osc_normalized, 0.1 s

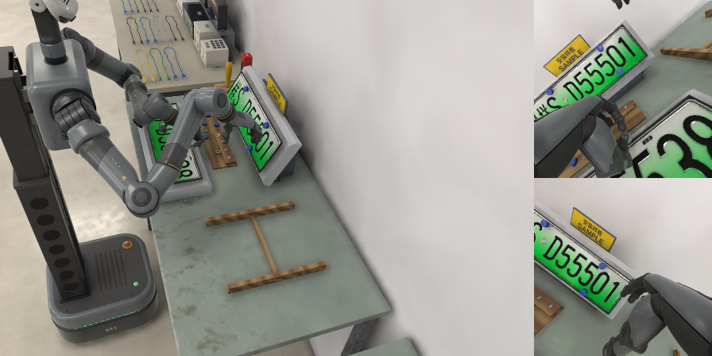R 560 -250 266, 1 9 -100, 100 1 1, 80, tips 17 -2 124, 28 95 125, 6 95 125, -17 95 121. L 442 -56 98, 4 -1 -100, -100 8 -4, 4, tips 17 -31 108, 25 -59 109, 6 -44 65, -13 -41 59. Base. Camera 129 -1348 1209, 33 65 -69, 92 -37 9

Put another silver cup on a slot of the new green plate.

[0.000, 0.000, 0.000, 0.000, 0.000, 0.000, -0.67, 0.000, 0.000, 0.000, 0.000, 0.000, 0.000, 0.000, 0.000, 0.000, 0.000, 0.000, 0.000, -0.010, -0.036, -0.001, -0.011, 0.004, -0.021, 1.00, 0.000, 0.000, 0.000, 0.000, 0.000, 0.000, 0.000, 0.000, 0.000, 0.000, 0.000, 0.000, 0.000, 0.000, 0.000]
